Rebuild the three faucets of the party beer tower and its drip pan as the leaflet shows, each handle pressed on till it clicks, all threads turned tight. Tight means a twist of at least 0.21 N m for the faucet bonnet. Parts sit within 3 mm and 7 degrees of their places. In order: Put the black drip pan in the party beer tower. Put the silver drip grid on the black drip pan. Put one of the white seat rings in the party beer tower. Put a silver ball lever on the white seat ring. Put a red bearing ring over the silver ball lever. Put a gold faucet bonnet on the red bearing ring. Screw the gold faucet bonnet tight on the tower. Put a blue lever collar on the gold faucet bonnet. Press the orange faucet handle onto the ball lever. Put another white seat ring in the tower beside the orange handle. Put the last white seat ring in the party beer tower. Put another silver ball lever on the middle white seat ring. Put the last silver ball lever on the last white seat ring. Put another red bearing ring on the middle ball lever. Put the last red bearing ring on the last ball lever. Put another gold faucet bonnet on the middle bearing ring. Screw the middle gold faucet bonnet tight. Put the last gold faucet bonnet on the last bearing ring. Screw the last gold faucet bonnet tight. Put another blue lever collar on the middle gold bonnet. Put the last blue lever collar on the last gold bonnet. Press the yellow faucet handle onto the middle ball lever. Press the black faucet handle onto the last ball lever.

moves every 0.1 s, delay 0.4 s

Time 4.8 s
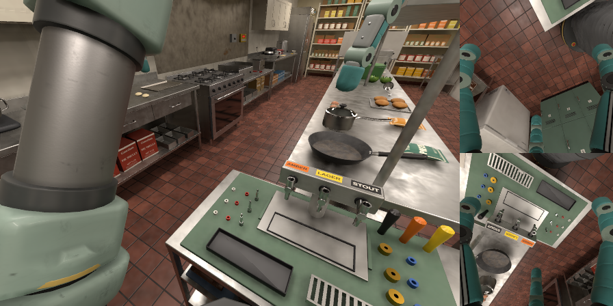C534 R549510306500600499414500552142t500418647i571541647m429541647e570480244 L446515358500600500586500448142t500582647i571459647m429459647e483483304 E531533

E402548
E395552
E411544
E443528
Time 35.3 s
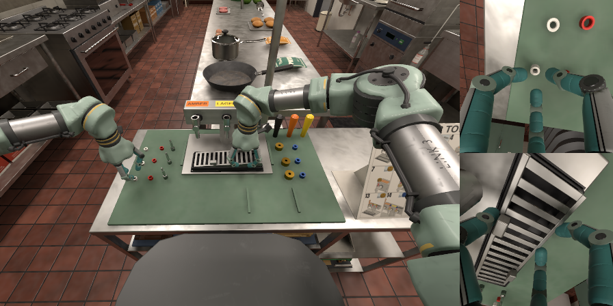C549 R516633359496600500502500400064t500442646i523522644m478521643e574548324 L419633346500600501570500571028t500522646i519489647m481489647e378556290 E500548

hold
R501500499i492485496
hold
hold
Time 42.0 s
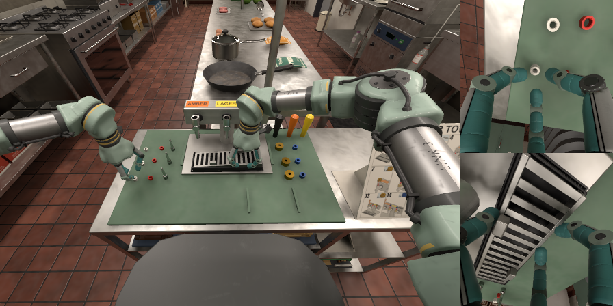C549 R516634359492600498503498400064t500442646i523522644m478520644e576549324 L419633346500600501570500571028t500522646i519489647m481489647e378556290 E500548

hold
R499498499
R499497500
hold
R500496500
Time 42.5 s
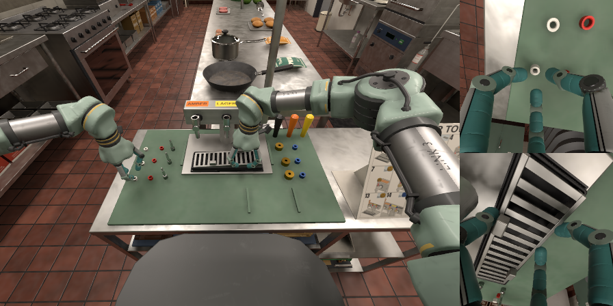C549 R515633358493600498503498400064t500441646i523521644m479520644e576549324 L419633346500600501570500571028t500522646i519489647m481489647e378556290 E500548

R501496501
R501498501
R501500500
R501501499
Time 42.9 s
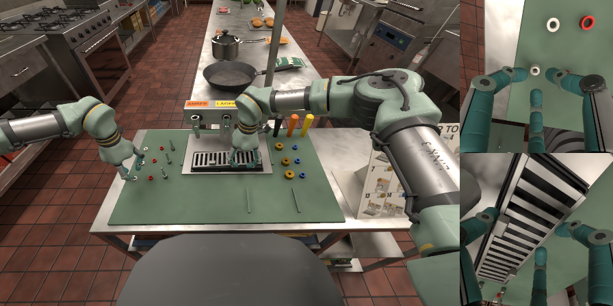C549 R515633359493600497503498400064t500441646i523522644m479520644e575549324 L419633346500600501570500571028t500522646i519489647m481489647e378556290 E500548

R501501499
R501501499
hold
R500500498
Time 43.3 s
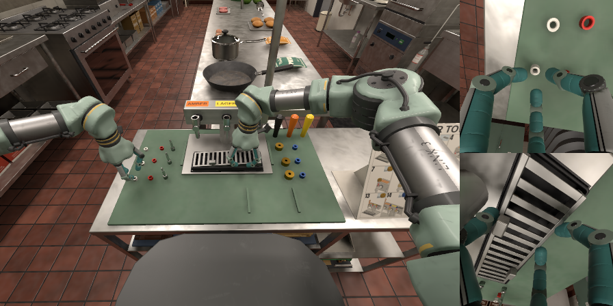C549 R515633359493600497503498400064t500441646i523522644m479520644e575549324 L419633346500600501570500571028t500522646i519489647m481489647e378556290 E500548

R501499498
R502498500
Rm503484497
hold
R503497499
R503498499
R502499500
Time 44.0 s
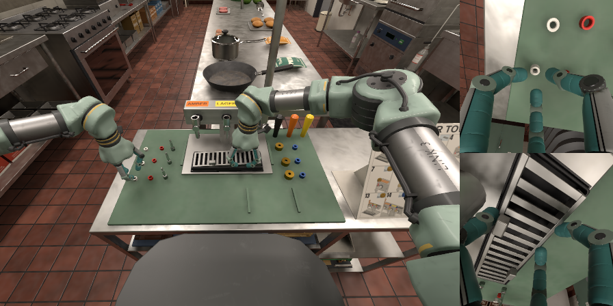C549 R515634359493600497503498400064t500441646i523522644m479520644e575550324 L419633346500600501570500571028t500522646i519489647m481489647e378556290 E500548

R501500500
hold
R501500499
R500500499
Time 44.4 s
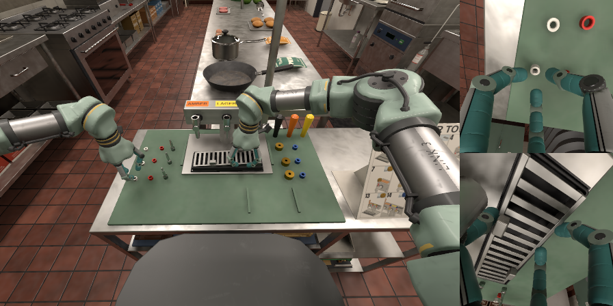C549 R516633359492600497503498400064t500441646i523522644m478520644e575549324 L419633346500600501570500571028t500522646i519489647m481489647e378556290 E500548

R501499499
R502498499
hold
R503497498
hold
R503498497
R502500497
hold
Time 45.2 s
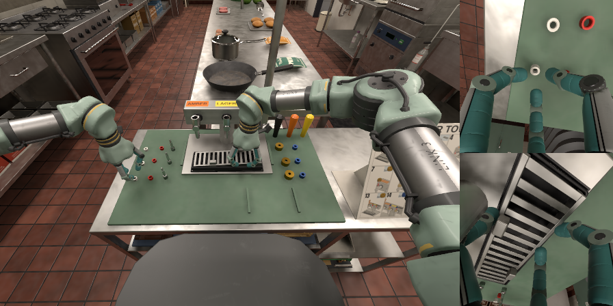C549 R516633359492600497503498400064t500441646i523522644m478520644e575550324 L419633346500600501570500571028t500522646i519489647m481489647e378556290 E500548

R501501498
R501502499
hold
Ri495483496
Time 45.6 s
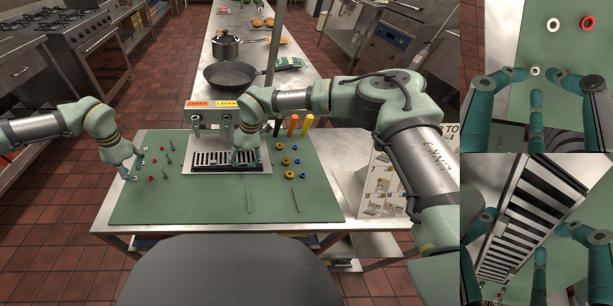C549 R516633359492600498503498400064t500441646i523521644m478520644e576549324 L419633346500600501570500571028t500522646i519489647m481489647e378556290 E500548

hold
R501501499
R502500498
R502499497
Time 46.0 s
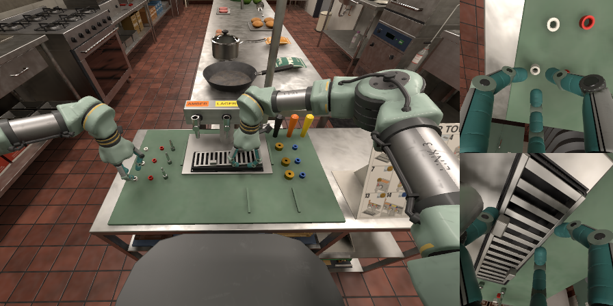C549 R516634359492600498503498400064t500441646i523521644m478520644e576550324 L419633346500600501570500571028t500522646i519489647m481489647e378556290 E500548

hold
R501497497
hold
R501498497
R501499499
R501500499
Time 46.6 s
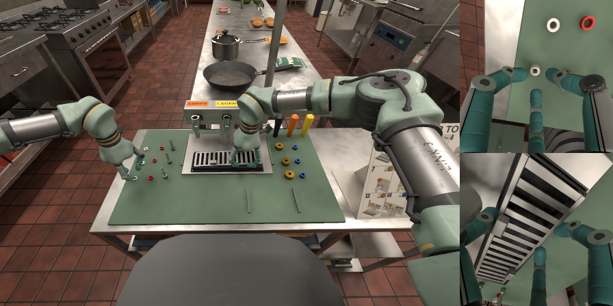C549 R516633359492600497503498400064t500441646i523521644m478519644e576549324 L419633346500600501570500571028t500522646i519489647m481489647e378556290 E500548

R501501499
hold
hold
R500499498i496482496m503485497
R499499497
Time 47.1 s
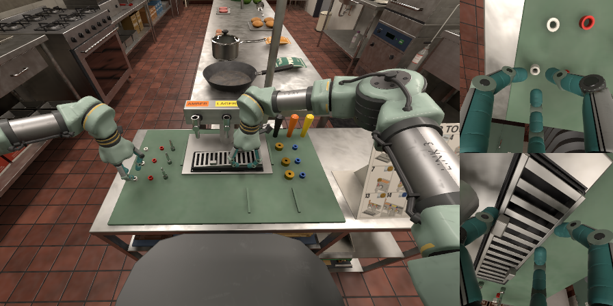C549 R516633359492600498503498400064t500441646i523521644m478519644e576549324 L419633346500600501570500571028t500522646i519489647m481489647e378556290 E500548

hold
R499497498
R498497498
hold
R498496500
hold
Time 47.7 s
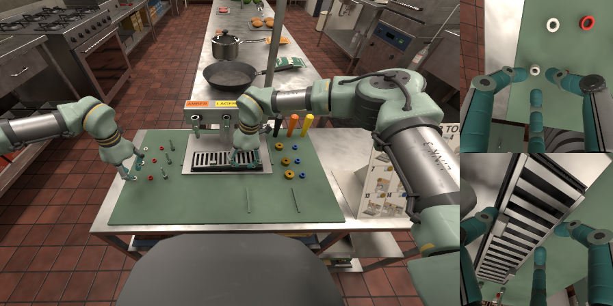C549 R516633358493600497503498400064t500441646i523521644m478519644e576549324 L419633346500600501570500571028t500522646i519489647m481489647e378556290 E500548

R499498500
R500500499
R500501499
R501501499
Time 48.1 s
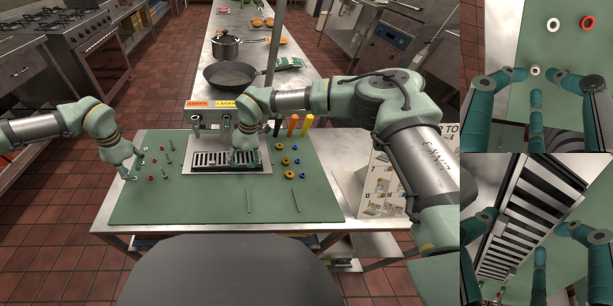C549 R515633358493600497503498400064t500441646i523521644m479519644e575549324 L419633346500600501570500571028t500522646i519489647m481489647e378556290 E500548

R501501499
hold
R501500499
R502499499
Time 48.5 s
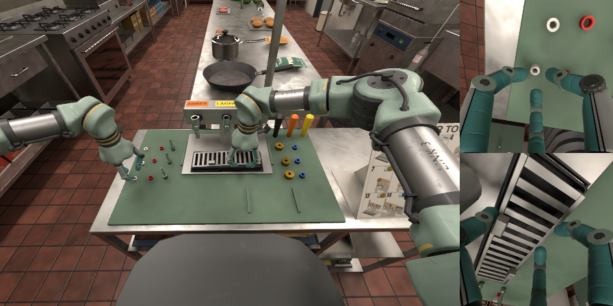C549 R515633359493600497503498400064t500441646i523521645m479519644e575549324 L419633346500600501570500571028t500522646i519489647m481489647e378556290 E500548

R502498500
hold
R501497502
R502497501
R502499500
hold
R501501498
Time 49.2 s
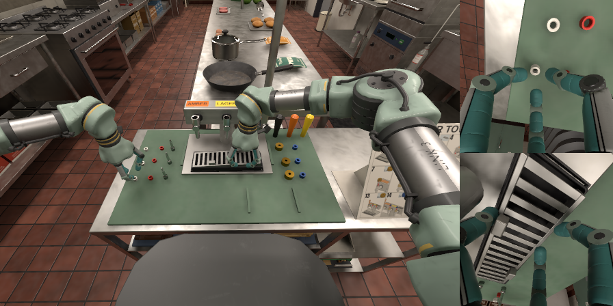C549 R515633359493600497503498400064t500441646i523521645m479519644e575550324 L419633346500600501570500571028t500522646i519489647m481489647e378556290 E500548

hold
R501501499
R500500499
R501499499
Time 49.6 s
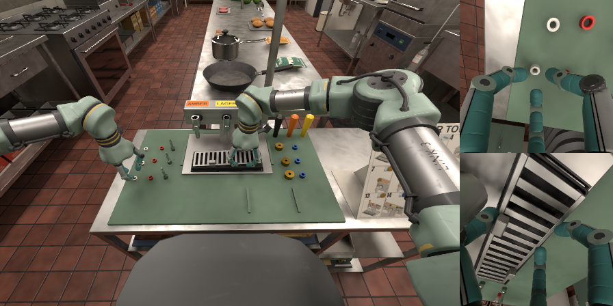C549 R515633359492600497503498400064t500441646i523521645m478519644e575550324 L419633346500600501570500571028t500522646i519489647m481489647e378556290 E500548

R501498500
R502498500
hold
R503497500m501485496
R502498500
R501498500
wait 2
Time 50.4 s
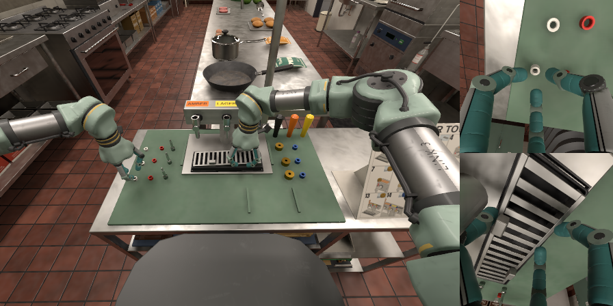C549 R515633359492600497503497400064t500441646i523521645m478519644e575550324 L419633346500600501570500571028t500522646i519489647m481489647e378556290 E500548

R501499499500500500500t500518499i495490497m503493498
Rt500504500i499497500m500498500
Rt500499500i501500500m499500500
Rt500497500i503500500m498501500
Rt500497500i504501500m496502500
Rt500495500i508502501m492503501
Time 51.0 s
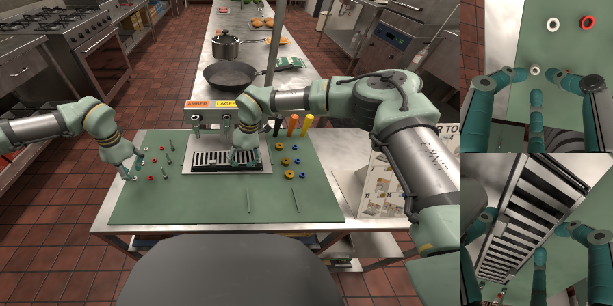C549 R515633360493600497503497400064t500441646i523521644m478520644e575550324 L419633346500600501570500571028t500522646i519489647m481489647e378556290 E500548

Rt500489500i527510502m476510503
Ri534514500m473510502
Rt500496501i536515499m478508502
Rt500503500i531511496m488504500
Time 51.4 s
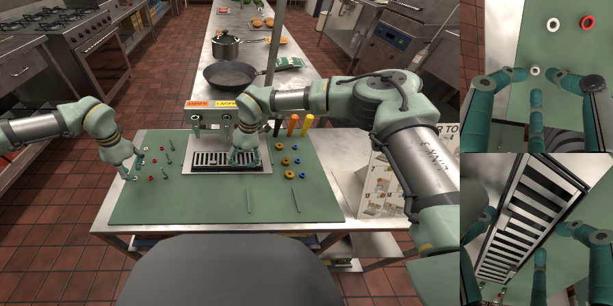C549 R515633359493600497503497400070t500437646i525522644m476521644e575550324 L419633346500600501570500571028t500522646i519489647m481489647e378556290 E500548

Rt500507500i505500500m494501500
Rt500507500i494495502
R501497498t500506500i489495503
R500493499
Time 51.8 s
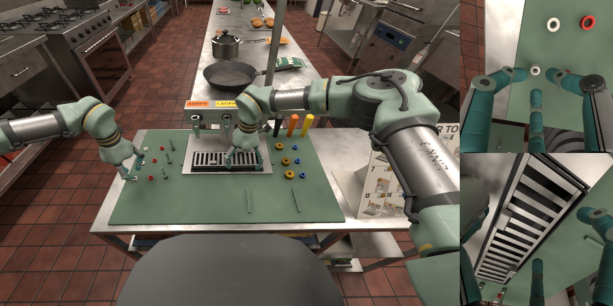C549 R515633359493600497503497400116t500428647i558535645m450531647e575550324 L419633346500600501570500571028t500522646i519489647m481489647e378556290 E500548

R500488500
R500484500i498499500
R501482499
R501485498
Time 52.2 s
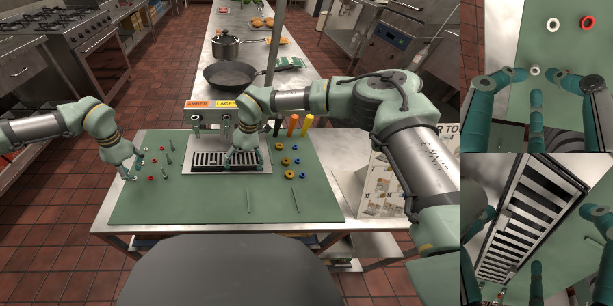C549 R515633359493600497503497400111t500437647i557532646m446531647e575550324 L419633346500600501570500571028t500522646i519489647m481489647e378556290 E500548

R501489498
R501494499
hold
hold
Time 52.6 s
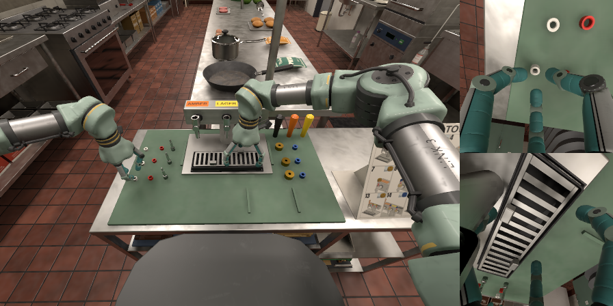C549 R515629360493600497503497400109t500438647i554531647m446531647e575547324 L419633346500600501570500571028t500522646i519489647m481489647e378556290 E500548

hold
R501502498
R501506497
R501511497
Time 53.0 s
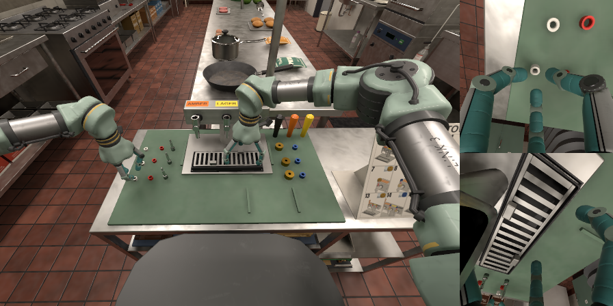C549 R515627360493600497503497400109t500438647i554531647m446531647e575545324 L419633346500600501570500571028t500522646i519489647m481489647e378556290 E500548

R501514498
R501512499
R501508499
R501504499
hold
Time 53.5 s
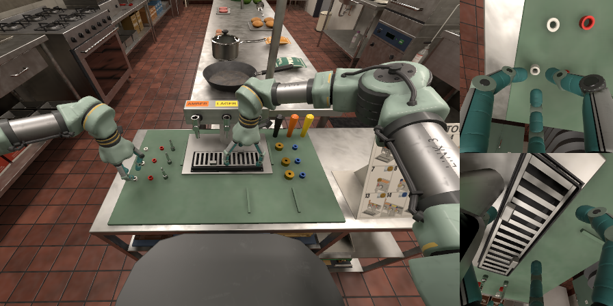C549 R515629359493600497503497400109t500438647i554531647m446531647e575547324 L419633346500600501570500571028t500522646i519489647m481489647e378556290 E500548

hold
hold
hold
R500498498
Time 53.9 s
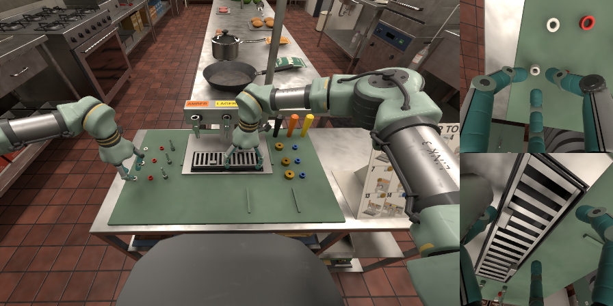C549 R515632359493600497503497400109t500438647i554531647m446531647e575549324 L419633346500600501570500571028t500522646i519489647m481489647e378556290 E500548

R500498497
R501498496
R501499495
R501499495
R501499495
hold
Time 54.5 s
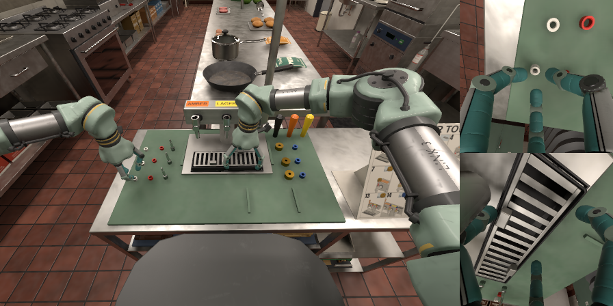C549 R515633359493600497503497400109t500438647i554531647m446531647e575549324 L419633346500600501570500571028t500522646i519489647m481489647e378556290 E500548

hold
hold
R501497502
R501494504
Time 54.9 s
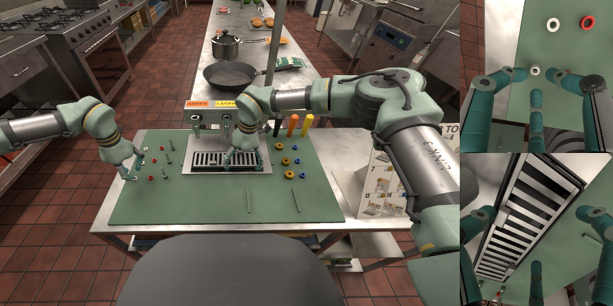C549 R515633358493600497503497400109t500437647i554531647m446531647e575549324 L419633346500600501570500571028t500522646i519489647m481489647e378556290 E500548

R501487504
R501483502
R501483500
R501488500
R501493500
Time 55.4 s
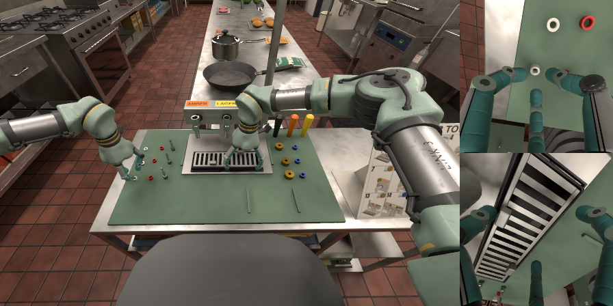C549 R515632359493600497503497400109t500437647i554531647m446531647e575549324 L419633346500600501570500571028t500522646i519489647m481489647e378556290 E500548

hold
hold
hold
L500504498
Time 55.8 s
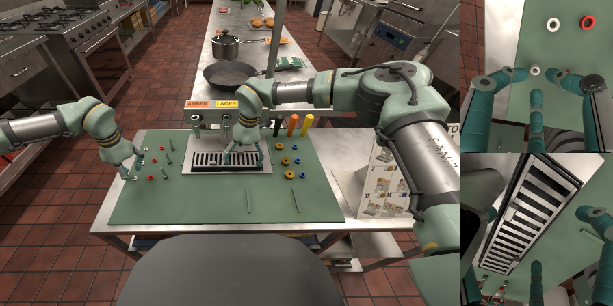C549 R515627360493600497503497400109t500438647i554531647m446531647e575546324 L419633346500600501570500571028t500522646i519489647m481489647e378556290 E500548

L500510497
L500517497
L500520498
L501518499
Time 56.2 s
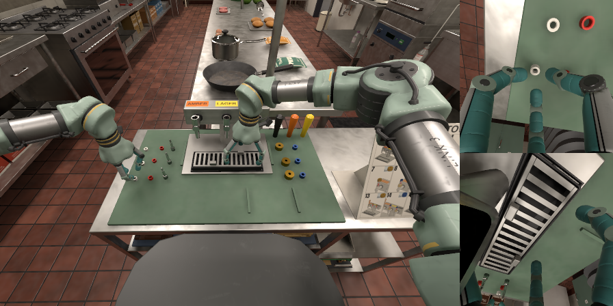C549 R515627360493600497503497400109t500438647i554531647m446531647e575545324 L419633346500600501570500571028t500522646i519489647m481489647e378556290 E500548

L501513499
hold
R501498498
hold
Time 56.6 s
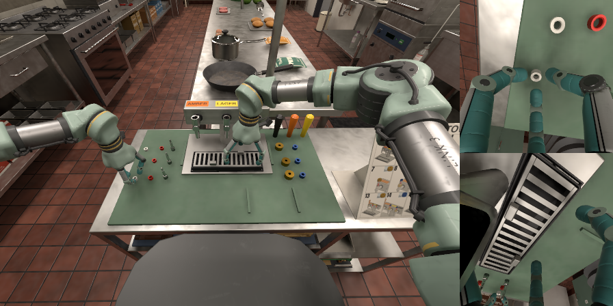C549 R515627360493600497503497400109t500438647i554531647m446531647e575545324 L418639345500600500570500571028t500522646i519489647m481489647e378558290 E500548

Lm499500500
hold
R501497499t500504500i496498500m504498500 Lt500496500i496502500m503503500
R502489497t500511500i490494500m510494500 L501500499500499500500t500495500i496503500m504503500
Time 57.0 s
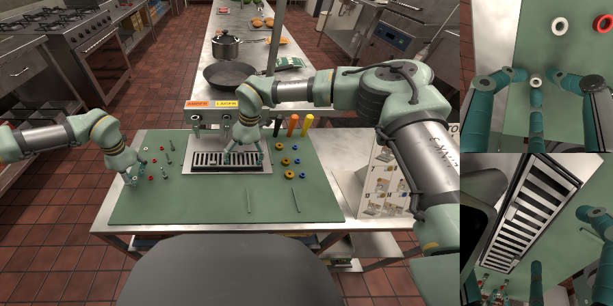C549 R515627360493600497503497400109t500438647i554531647m446531647e575545324 L418641345500600501570500571028t500522646i519489647m481489647e379560291 E500548

R503478493t500511500i490494500m510494500 L501500499500498500500i496503500
R508463483t500509500i490494500m510494500 L501500499500497500500t500495500i495503499m505503499
R515451474t500505500i490494500m510494500 L501500499500497500500i496502500m505503500
R523445466t500504500i490494500m510494500 L501500500500497500500
R529445463t500504500i490494500m510494500 Li498501499m503502498
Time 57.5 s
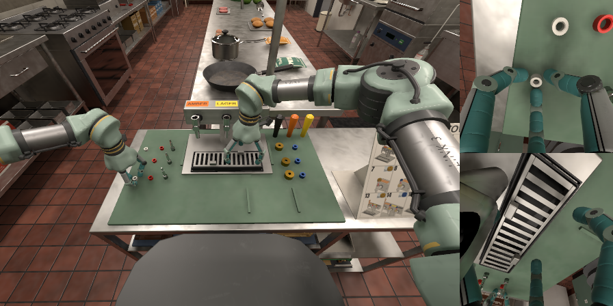C549 R515625359493600497503497400096t500444647i549528647m452528647e575545324 L418641345500600500570500572023t500518646i517490647m482489647e379560291 E500548

R533447463t500510500i490494500m511494500 L500500500501497500500t500495498i494504497m507505496
R535449463t500512500i490495500m509495500 L500499500501497500500t500493497i491505495m510507495
R538450464t500512500i496498500m505498500 L500490499
R540450464500500499500t500508500m501500500 L502479499m507504497
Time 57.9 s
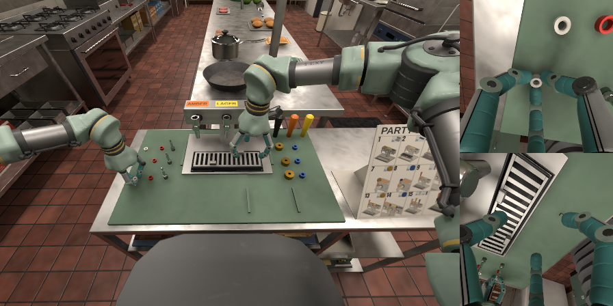C549 R520609351493600498503498400074t500451647i537521647m463521647e583535320 L418641345500600500567500574016t500515646i513493647m484490648e379560291 E500548

R542451465t500503499i495497498m506497498 L510462503
R543451465500500497500t500503500i498499500m502499500 L519450508500501501500
R544452467501500495500i497498499m503498499 L528444513500502501500
R544453468502500493500t500506499i495497499m505497499 L534444516
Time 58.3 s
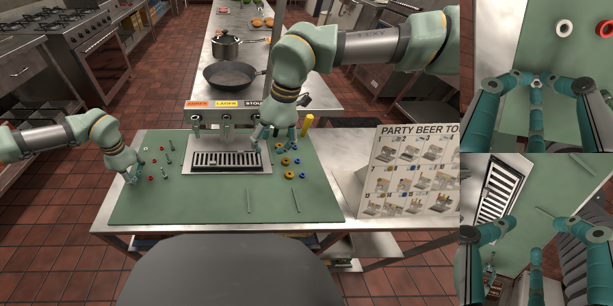C549 R532592339492600498503498400051t500464647i528517647m472516647e598523311 L418640345500600500565500576011t500513646i511494646m487492646e378560290 E500548

R543457471501500494500t500501500i500499500m500499500 L537446518500502500500
R540461473t500503499i496497499m504498499e523482461 L540447519
R532469480t500499501i503502501m496502501 L541449520
R522478486m497502501 L542450520
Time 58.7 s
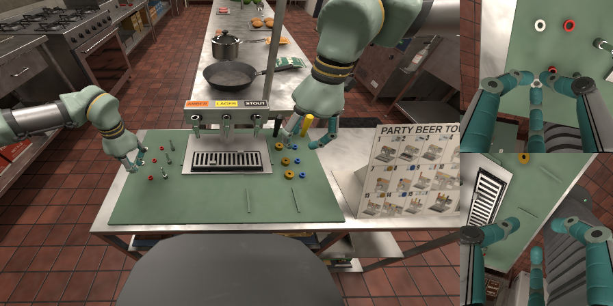C549 R547575328496600500503500400045t500468647i526515646m475515646e611513298 L424624349500600501566500575011t500513646i511494646m487492646e380554293 E500548

R512488493i503502501 L544453521500494500500
L545454522500486500500
L546457523500474500500
L548459523500465500500
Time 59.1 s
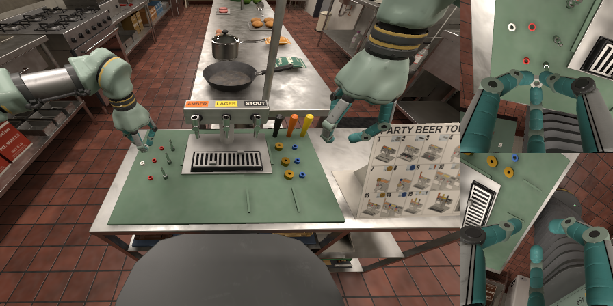C549 R559563319500600500503500400041t500470646i524514646m476514646e619507284 L438607356500600501567500574011t500513646i511494646m487492646e389544302 E500548

L550464524500458500500
L552471525500458500500
L550486524501465500500
L543502520501474500500
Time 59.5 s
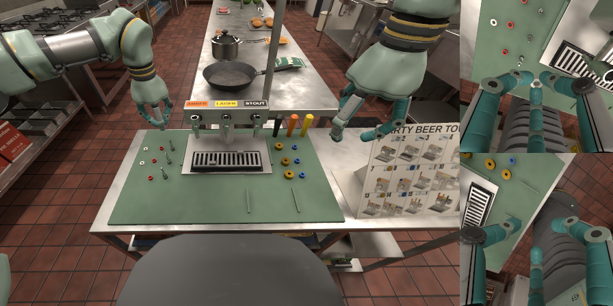C549 R561561318500600500503500400045t500469647i526515646m474515646e621506281 L453591364500600500552500586011t500513646i511494646m487492646e403535310 E500548

L528514513501485500500
L513516506
L502511500
L498505498
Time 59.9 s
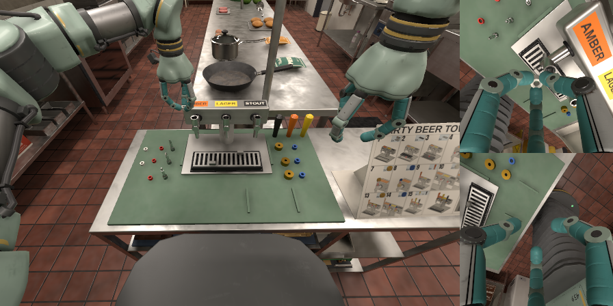C549 R561561318500600500503500400045t500469647i526515646m474515646e620506281 L470583372500600500508500600011t500513646i511494646m487492646e422530318 E500548

hold
hold
L500499499
hold
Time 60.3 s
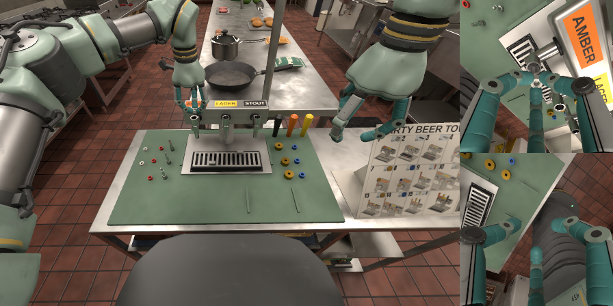C549 R561561318500600500503500400045t500469647i526515646m474515646e620506280 L476588375499600500499500600011t500513646i511494646m487492646e430534321 E500548

hold
R498499498 Li494503497
R497499498
hold
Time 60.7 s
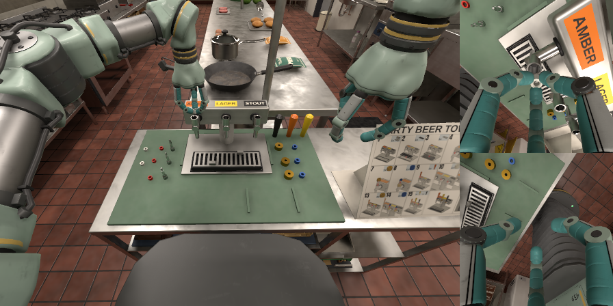C549 R561561318500600500503500400045t500469647i526515646m474515646e620506281 L476588375500600500499500600011t500513646i511494646m487492646e429534321 E500548

hold
hold
L498500498
L496502498
L495506499
